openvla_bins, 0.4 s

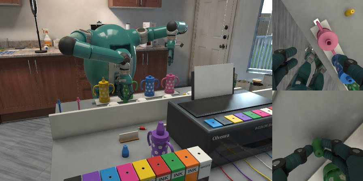R -66 42 1142, 0 94 34, -86 -17 48, 14, tips 0 -16 145, 12 14 146, -12 15 146. L 235 -198 1315, 0 94 34, -23 33 -92, 75, tips 0 47 145, 12 -46 147, -12 -45 147. Base. Camera 491, 0 -94 -35

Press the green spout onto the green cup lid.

128 66 112 128 127 129 1 128 131 126 128 126 128 128 127 127 128 128 128 128 128 128 153 128 128 128 128 128 128 128 128 128 128 128 128
